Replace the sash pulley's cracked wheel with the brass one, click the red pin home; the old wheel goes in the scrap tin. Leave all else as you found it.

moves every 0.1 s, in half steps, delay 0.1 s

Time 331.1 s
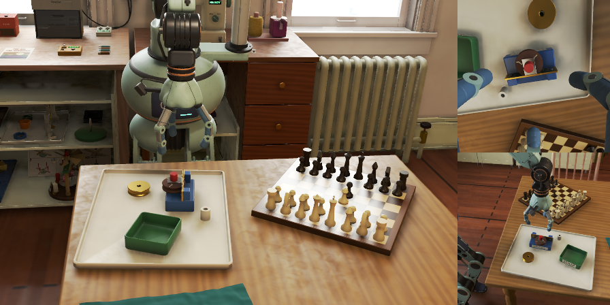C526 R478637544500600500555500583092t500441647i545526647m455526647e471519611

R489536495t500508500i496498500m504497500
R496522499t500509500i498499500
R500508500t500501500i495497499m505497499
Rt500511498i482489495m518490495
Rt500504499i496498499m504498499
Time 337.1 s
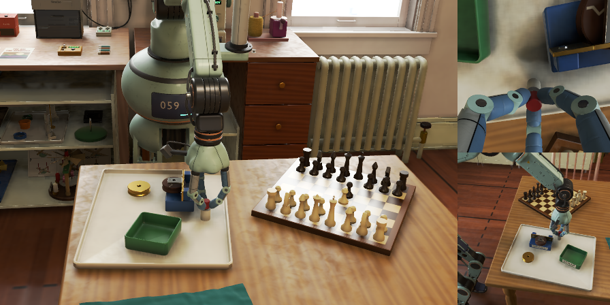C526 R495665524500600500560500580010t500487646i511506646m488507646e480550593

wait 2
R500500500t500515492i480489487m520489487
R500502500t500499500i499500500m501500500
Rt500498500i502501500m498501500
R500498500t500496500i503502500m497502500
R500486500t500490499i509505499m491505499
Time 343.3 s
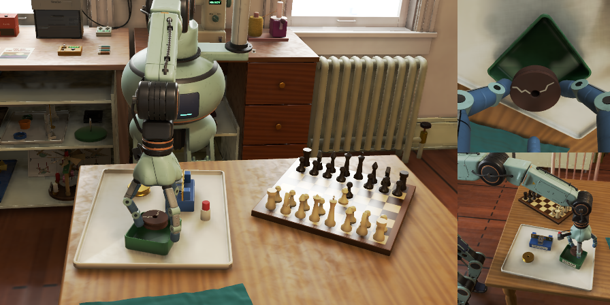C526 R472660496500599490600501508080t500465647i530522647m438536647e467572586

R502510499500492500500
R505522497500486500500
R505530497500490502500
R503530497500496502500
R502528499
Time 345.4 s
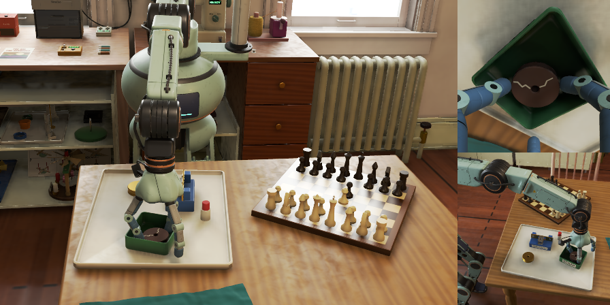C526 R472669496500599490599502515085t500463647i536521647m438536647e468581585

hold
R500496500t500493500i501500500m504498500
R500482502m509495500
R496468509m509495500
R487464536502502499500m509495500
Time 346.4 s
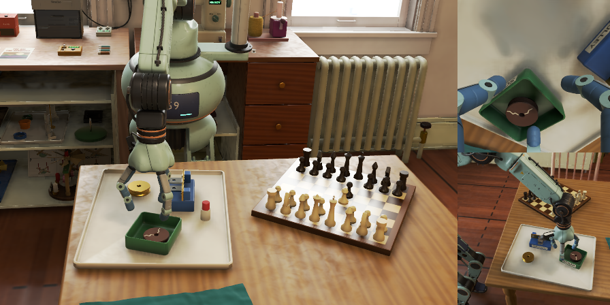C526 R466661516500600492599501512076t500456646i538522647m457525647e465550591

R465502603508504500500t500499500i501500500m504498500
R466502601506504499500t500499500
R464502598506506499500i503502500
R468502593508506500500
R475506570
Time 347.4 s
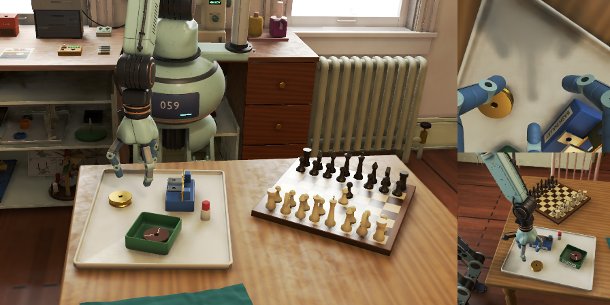C526 R453663553500600500600500505073t500456646i538522646m461523647e459529603

hold
R499500498
R495500488500498500500
R487500478500494500500
R485500478500484500500
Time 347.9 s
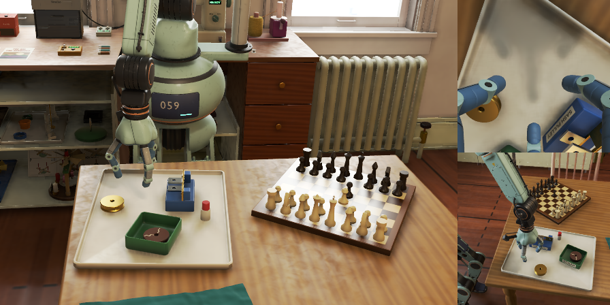C526 R453663551500600500600500506073t500456646i538522646m461523647e459529602

R488502481500472500500
R490502481500466500500
R489502479500466500500
R485502476500466500500
R484502474500466500500
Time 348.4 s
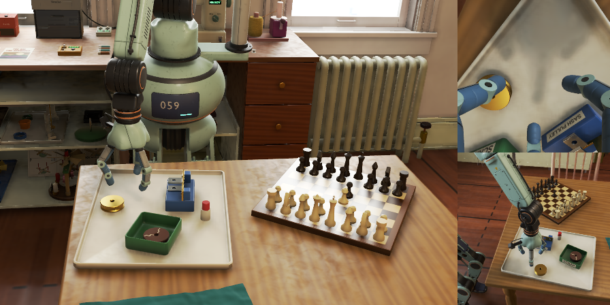C526 R449663545500600500594500533073t500456646i538522646m461523647e457533600

R483502475500464500500
R487502478500466500500
R490502481500466500500
R490502481500466500500
R487502478500478500500
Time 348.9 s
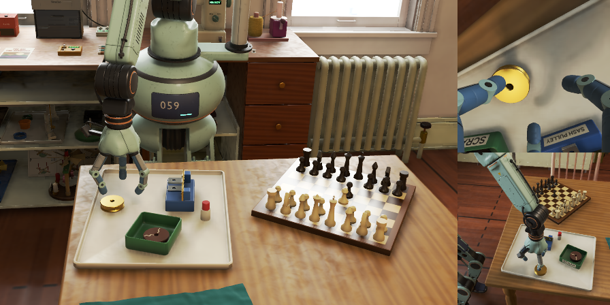C526 R445663539500600500579500562073t500456646i538522646m461523647e454537598

R485504476500490500500
R490504483
hold
hold
hold
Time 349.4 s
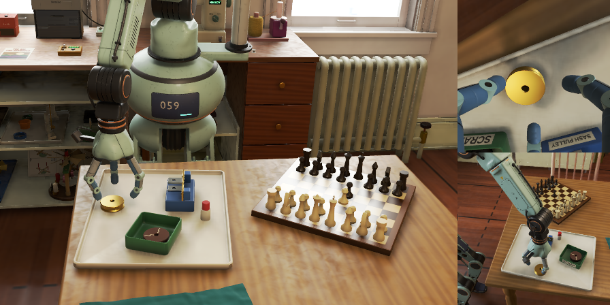C526 R443664535500600501574499568073t500456646i538522646m461523647e453540596

R497504495500490502500
R494508490500482500500
R494514490500478500500
R492520490498476500500
R496528493498484500500
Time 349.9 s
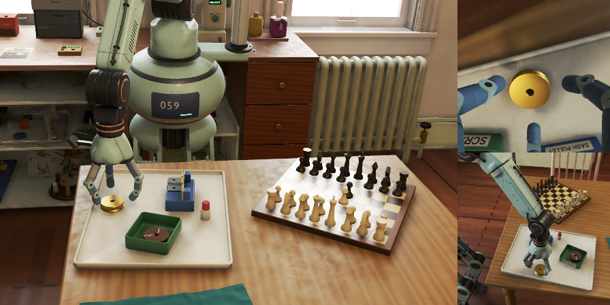C526 R441667533500600500562500578073t500456646i538522646m461523647e452544595

R499530498
R500518498
hold
hold
hold
Rt500512500i490494500m510494499
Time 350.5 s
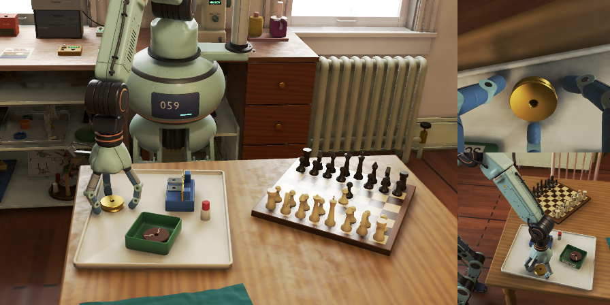C526 R441671533500600500560500580073t500456646i538522646m461523647e452547593

hold
Rt500512500i490494500m511494500
Rt500503499i496498499m504498499
Rt500512496i485491494m515491495
Rt500523490i471483485m529483485
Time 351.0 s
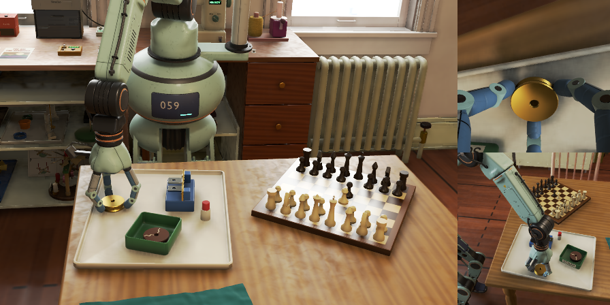C526 R441671533500600500560500580052t500467646i530517646m470517646e452547593

Rt500531485i463479477m537479477
Ri464479478m536480478
R505494503t500529486
R519484508m535479478
R526480510500508500500t500528487
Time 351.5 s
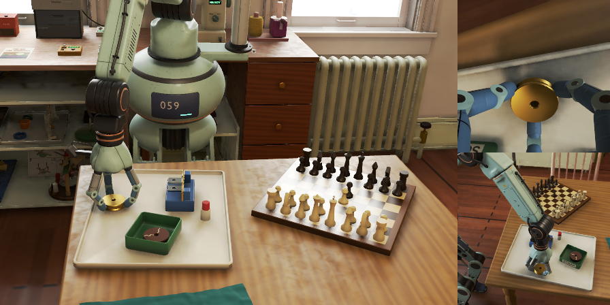C526 R443670533500600500561500580047t500469645i528516645m472516646e453545594

R524484512500522500500
R520488509500534500500
R520490511502538500500
R522490511502538500500
R526490512500538500500
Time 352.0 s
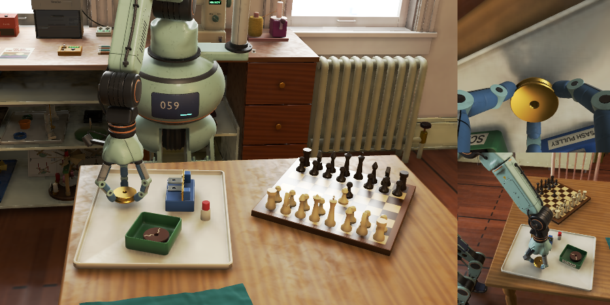C526 R448667536500600500579500562047t500469645i527516645m472516646e456541595

R528490513500536500500
R530488513500536500500
R528488511500538500500
R524492510500538498500
R520492509500538498500
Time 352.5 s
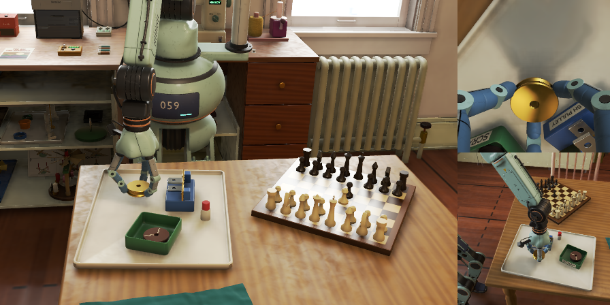C526 R456664539500600500595500530047t500469645i527516645m472516646e460537597

R519494508500538500500
R522494511500530500500
R528494513500516500500
R524496512
R513498507
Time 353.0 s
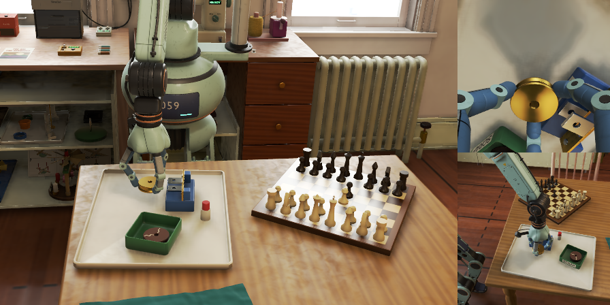C526 R462663542500600500600500505047t500469645i527516645m472516646e463534599

hold
hold
R508500500
R518502500
R524502502
R526500502i466478478m536480478
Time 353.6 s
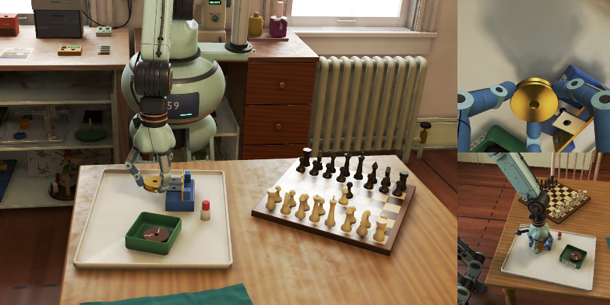C526 R465663543500600500600500505047t500469645i527516645m472516646e465534599

R529498501
R526498502
R516500502
hold
hold
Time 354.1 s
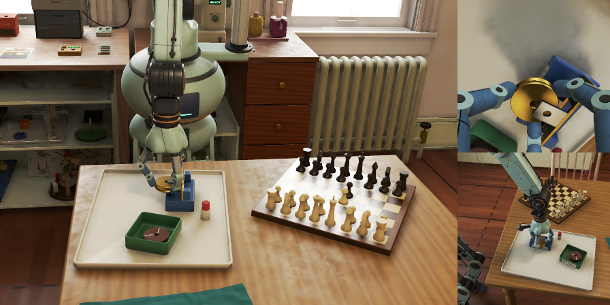C526 R471663543500600500600500505047t500469645i528516645m473517645e468534599

R500498500
Rt500509500i482489492m518489492
Rt500511504i513507500m487507500
Ri512507500
Rt500512501i512508500m488508500
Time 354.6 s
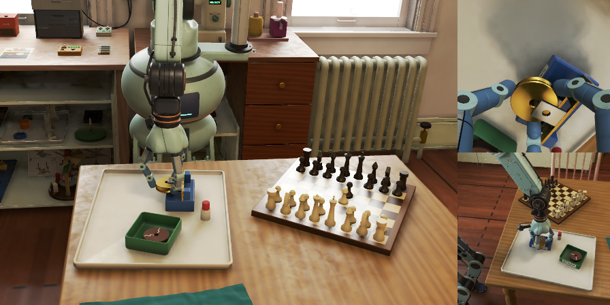C526 R472663543500600500600500505052t500471649i532518646m469519646e468534599

R500502500i509506499m491506499
Ri500501500m500501500
Ri496498500m504497500
Ri495496501m510494501
Ri496497501m506496501
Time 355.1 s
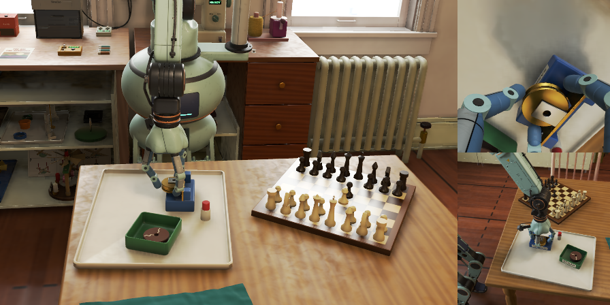C526 R471663543500600500600500505057t500480649i539522645m462523645e468534599

Rm502499501
Rm498500500
Rm498501500
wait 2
R502500499
R505500497
hold
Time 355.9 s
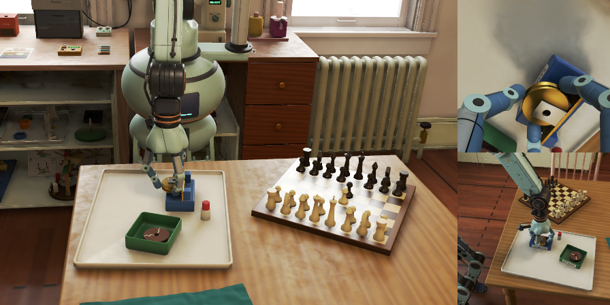C526 R472663543500600500600500505052t500480649i536520646m465521646e468534599

hold
Rm499500501
Rm499501501
Rt500491498i493497500m507496500
R500498500t500478498i500501501m501500500
R500496500i501501500
R498484500t500487499i503502500m498502500
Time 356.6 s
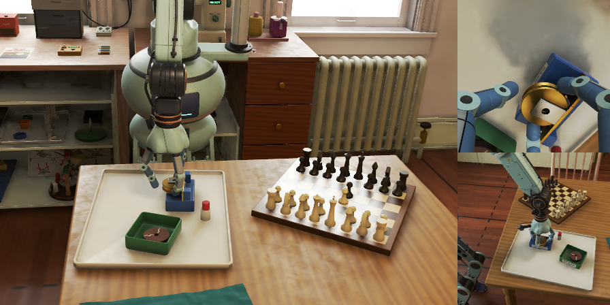C526 R472663543500600500600500505062t500463647i535520647m466520647e469534599

R500474498m498501500
R523470483
R548472464
R563482451
R568490446
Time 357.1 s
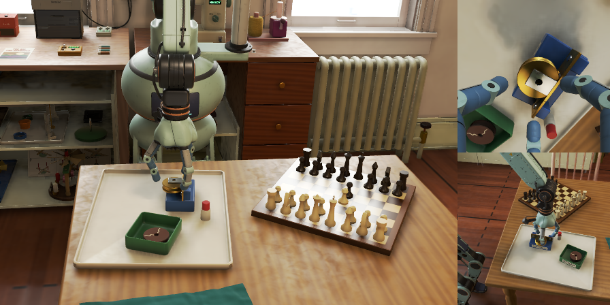C526 R479656537500600500600500506067t500458647i537521647m464520647e471533600

R566496448
R563500451
R548504464
R530504478
R515502489
